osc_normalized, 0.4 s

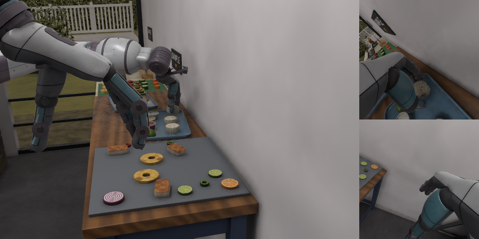R 582 -329 312, 1 0 -100, 100 0 1, 119, tips 21 -14 152, 30 130 154, 6 130 155. L 766 651 55, -1 1 -100, -26 -97 -1, 43, tips 22 -26 153, 34 -89 155, 9 -89 155. Camera 679 -805 496, 7 94 -33, 100 -9 -3

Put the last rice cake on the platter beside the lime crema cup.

[0.000, 0.000, 0.000, 0.000, 0.000, 0.000, -1.00, 0.000, 0.000, 0.000, 0.000, 0.000, 0.000, 0.000, 0.000, 0.000, -0.001, -0.003, -0.034, 0.000, 0.000, 0.000, 0.52, 0.000, 0.000, 0.000, 0.000, 0.000, 0.000, 0.000, 0.000, 0.000]
